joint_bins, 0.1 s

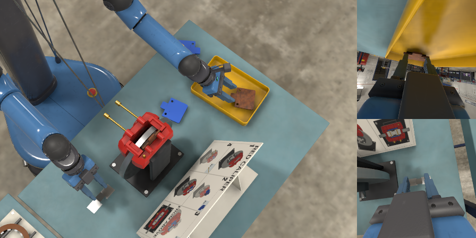R joints 5 0 97 4 -61 -6, 563 -245 124, 57 1 -82, 0 -100 0, 40. L joints 5 21 48 -36 -30 -129, 668 329 43, 63 35 -69, -49 87 -1, 44. Torso joints 768. Base. Camera 950 -411 1716, -20 30 -93, 77 64 4

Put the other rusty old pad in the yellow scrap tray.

128 128 127 128 128 128 110 126 125 143 138 115 129 119 128 128 128 128
